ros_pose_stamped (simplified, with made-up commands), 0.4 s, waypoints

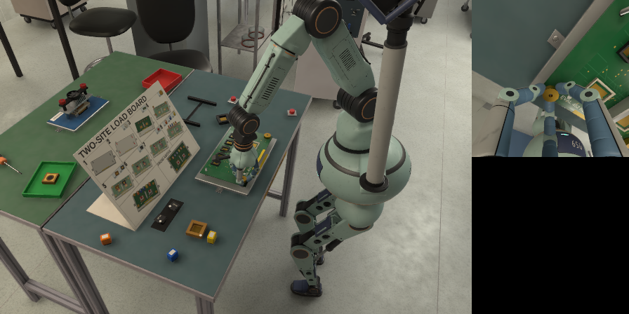R 321 242 48, -1 0 -100, -5 -100 0, 19, tips 0 -17 146, 15 9 146, -16 7 146. Base. Camera 161 1122 987, 15 -71 -68, -98 -21 1
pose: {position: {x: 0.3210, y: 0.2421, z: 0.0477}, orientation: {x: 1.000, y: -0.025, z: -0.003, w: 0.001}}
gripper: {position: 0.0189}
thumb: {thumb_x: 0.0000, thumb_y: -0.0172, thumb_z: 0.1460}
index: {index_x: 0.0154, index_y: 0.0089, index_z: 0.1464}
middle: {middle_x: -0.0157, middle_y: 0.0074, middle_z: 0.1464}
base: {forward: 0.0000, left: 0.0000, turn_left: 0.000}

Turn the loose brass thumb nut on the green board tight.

pose: {position: {x: 0.3218, y: 0.2409, z: 0.0481}, orientation: {x: 0.998, y: -0.069, z: -0.003, w: 0.002}}
gripper: {position: 0.0278}
thumb: {thumb_x: 0.0000, thumb_y: -0.0235, thumb_z: 0.1463}
index: {index_x: 0.0201, index_y: 0.0113, index_z: 0.1467}
middle: {middle_x: -0.0202, middle_y: 0.0100, middle_z: 0.1469}
base: {forward: 0.0001, left: 0.0001, turn_left: 0.000}
